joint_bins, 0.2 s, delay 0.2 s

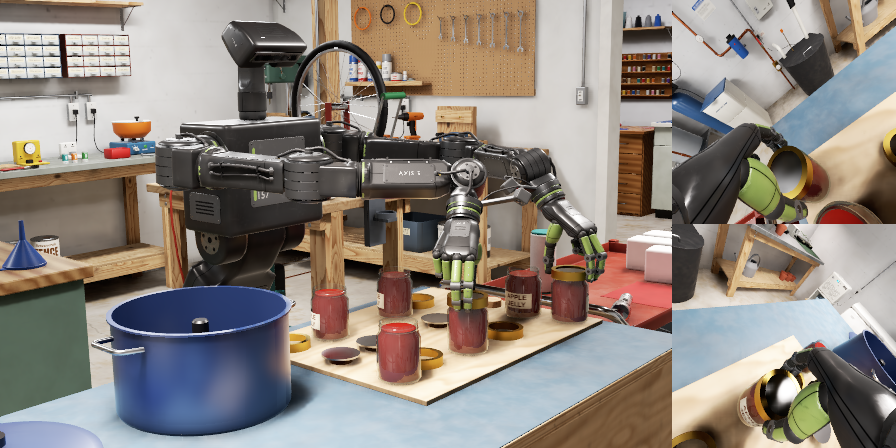R joints 87 -9 -89 33 51 -98 103, 648 -59 984, 0 0 -100, 44 -90 0, 65, tips 16 7 125, 24 87 125, 6 86 125, -10 43 56, -22 42 51. L joints 86 31 -84 61 66 -58 33, 694 222 987, 0 0 -100, -100 4 0, 78, tips 15 0 125, 24 -93 125, 7 -93 125, -10 -41 65, -21 -39 59. Torso joints 443. Base. Camera 1518 -1282 1383, -69 71 -17, 72 69 -3

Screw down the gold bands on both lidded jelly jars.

128 128 128 128 128 128 128 134 128 128 128 128 128 128 128 128 128 128 128 128 128 128 128 124 129 138 118 152 135 73 141 128 129 128 127 124 128 128 125 128 128 128 127 128 127 126 128 128 128 128
